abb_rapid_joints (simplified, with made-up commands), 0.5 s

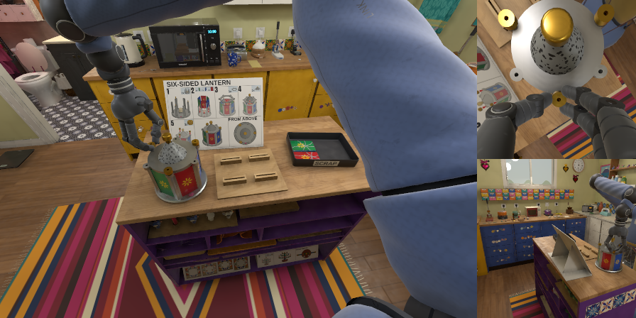R joints 119 -1 -106 90 -80 32 37, 681 183 168, -6 -10 -99, -78 63 -2, 11, tips 0 -17 176, 15 17 177, -15 16 176. Torso joints 574. Camera 138 -17 555, 72 -13 -68, -18 -98 0
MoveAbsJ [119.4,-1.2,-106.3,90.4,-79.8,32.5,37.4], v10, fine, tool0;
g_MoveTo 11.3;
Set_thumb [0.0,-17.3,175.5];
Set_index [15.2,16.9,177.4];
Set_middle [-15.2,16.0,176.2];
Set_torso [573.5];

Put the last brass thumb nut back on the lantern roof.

MoveAbsJ [118.7,-0.7,-105.6,90.4,-80.6,32.5,85.8], v10, fine, tool0;
g_MoveTo 0.0;
Set_thumb [0.0,-9.9,173.2];
Set_index [15.2,9.3,174.7];
Set_middle [-15.2,9.1,173.8];
